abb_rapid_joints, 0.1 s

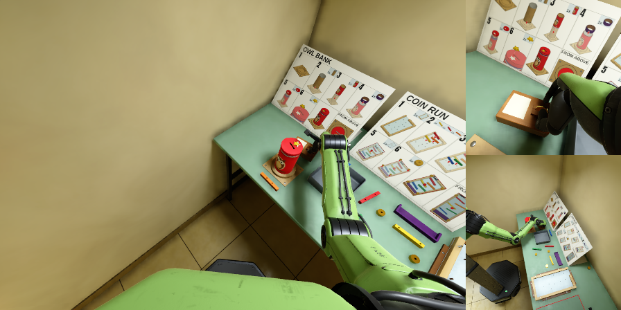R joints 25 13 69 -56 43, 645 -287 44, 18 21 -96, 78 -63 1, 7, tips 17 31 106, 18 62 108, 6 43 74, -10 40 66. Torso joints 759. Base. Camera 121 6 722, 56 5 -83, 9 -100 0
MoveAbsJ [25.0,12.7,69.0,-55.8,42.9], vmax, fine, tool0;
g_MoveTo 6.9;
Set_thumb [17.4,31.0,106.2];
Set_index [17.8,62.4,107.5];
Set_middle [6.5,43.4,74.0];
Set_ring [-9.9,40.1,65.9];
Set_torso [758.9];
Set_base [0.0,0.0,0.0];

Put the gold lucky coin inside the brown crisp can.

g_MoveTo 1.7;
Set_thumb [17.4,33.7,106.1];
Set_index [18.3,57.6,107.5];
Set_middle [6.5,43.5,74.2];
Set_ring [-9.9,40.2,65.8];
